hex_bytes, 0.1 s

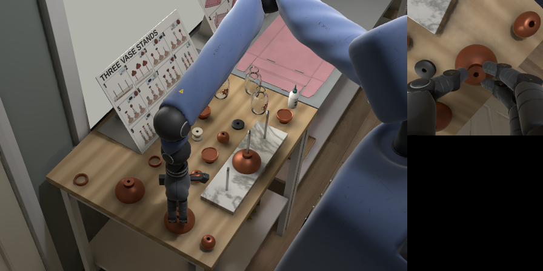R -62 1339 923, 0 100 0, -1 0 -100, 23, tips 0 -23 177, 15 22 178, -15 22 178. Base. Camera 1399, 0 74 67, 100 -1 0

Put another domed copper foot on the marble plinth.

80B7F078F800800800F338008008008008008008007F47F9800800800
